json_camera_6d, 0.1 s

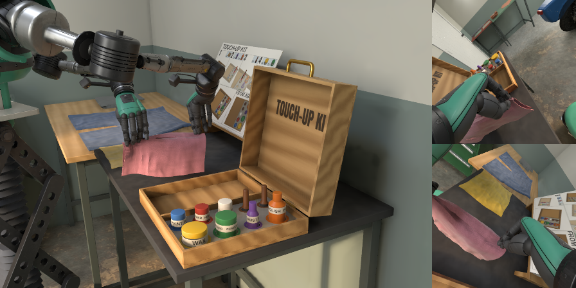R -57 -42 1292, 6 96 26, -39 -22 90, 0, tips 12 48 124, 21 47 125, 4 59 126, -13 47 122, -28 49 109. L -250 -9 1212, 7 97 25, -42 -20 88, 0, tips 16 -38 123, 22 -52 126, 5 -50 125, -12 -47 122, -28 -88 110. Base. Camera 509, -3 -95 -31
{"right": {"position": [-0.057, -0.042, 1.292], "rotation": [-0.920, 0.158, -0.359, -0.387, -0.216, 0.896], "gripper": 0.000, "thumb": [0.012, 0.048, 0.124], "index": [0.021, 0.047, 0.125], "middle": [0.004, 0.059, 0.126], "ring": [-0.013, 0.047, 0.122], "little": [-0.028, 0.049, 0.109]}, "left": {"position": [-0.250, -0.009, 1.212], "rotation": [-0.904, 0.165, -0.393, -0.421, -0.199, 0.885], "gripper": 0.000, "thumb": [0.016, -0.038, 0.123], "index": [0.022, -0.052, 0.126], "middle": [0.005, -0.050, 0.125], "ring": [-0.012, -0.047, 0.122], "little": [-0.028, -0.088, 0.110]}, "base": [0.000, 0.000, 0.000]}

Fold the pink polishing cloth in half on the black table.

{"right": {"position": [-0.052, -0.042, 1.281], "rotation": [-0.920, 0.159, -0.359, -0.386, -0.197, 0.901], "gripper": 0.000, "thumb": [0.021, 0.086, 0.102], "index": [0.019, 0.027, 0.114], "middle": [0.005, 0.046, 0.120], "ring": [-0.013, 0.048, 0.122], "little": [-0.028, 0.050, 0.109]}, "left": {"position": [-0.246, -0.010, 1.201], "rotation": [-0.904, 0.164, -0.394, -0.420, -0.180, 0.889], "gripper": 0.000, "thumb": [0.020, -0.070, 0.106], "index": [0.018, -0.026, 0.113], "middle": [0.005, -0.041, 0.119], "ring": [-0.012, -0.047, 0.122], "little": [-0.028, -0.089, 0.110]}, "base": [0.000, 0.000, 0.000]}
